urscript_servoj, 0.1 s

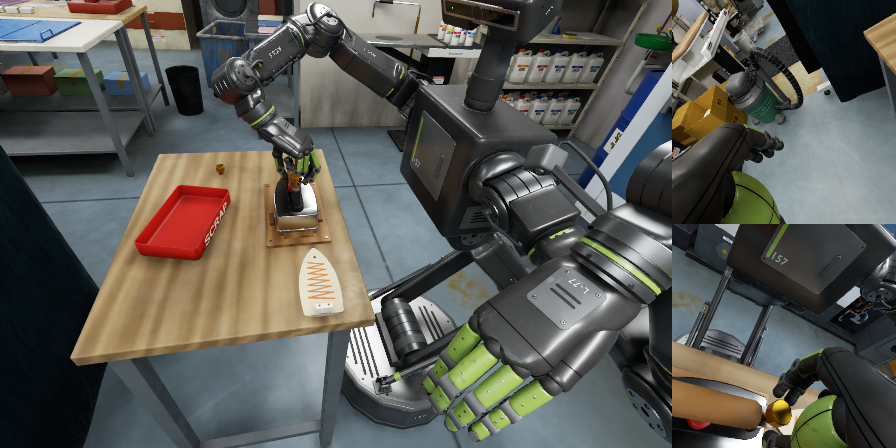R joints 121 11 -119 75 -20 93 69, 399 -22 1011, 0 -1 -100, -95 32 0, 33, tips 15 23 124, 24 70 125, 6 70 126, -10 40 66, -21 39 60. L joints -25 77 84 120 87 -115 27, 270 479 1099, 1 0 -100, -97 -26 -1, 96, tips 15 12 123, 21 -106 124, 4 -106 125, -13 -107 122, -28 -104 102. Torso joints 336. Base. Camera 462 596 1406, -20 -73 -65, -98 20 6
servoj([2.1171, 0.1919, -2.0738, 1.3152, -0.3436, 1.6160, 1.2047]) # right
rq_move(169) # right
set_thumb([0.015, 0.023, 0.124]) # right
set_index([0.024, 0.070, 0.125]) # right
set_middle([0.006, 0.070, 0.126]) # right
set_ring([-0.010, 0.040, 0.066]) # right
set_little([-0.021, 0.039, 0.060]) # right
servoj([-0.4327, 1.3475, 1.4737, 2.0973, 1.5143, -2.0079, 0.4719]) # left
rq_move(0) # left
set_thumb([0.015, 0.012, 0.123]) # left
set_index([0.021, -0.106, 0.124]) # left
set_middle([0.004, -0.106, 0.125]) # left
set_ring([-0.013, -0.107, 0.122]) # left
set_little([-0.028, -0.104, 0.102]) # left
set_torso([0.336])
set_base([0.000, 0.000, 0.0000])

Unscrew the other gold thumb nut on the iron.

servoj([2.1907, 0.3384, -2.1267, 1.5044, -0.2850, 1.2919, 1.5525]) # right
rq_move(168) # right
set_ring([-0.010, 0.041, 0.066]) # right
servoj([-0.4325, 1.3479, 1.4746, 2.0955, 1.5142, -2.0091, 0.4706]) # left
set_base([0.000, 0.000, -0.0001])
